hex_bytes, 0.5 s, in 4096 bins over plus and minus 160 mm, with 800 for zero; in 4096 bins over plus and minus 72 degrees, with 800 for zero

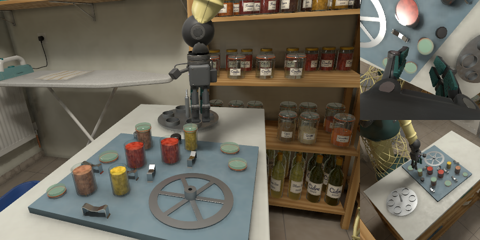R 44 268 720, -1 100 0, 0 0 100, 63. Base. Camera 410, -2 37 93, 100 6 0

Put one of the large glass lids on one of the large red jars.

48D7559D07FF8077EB605800800800
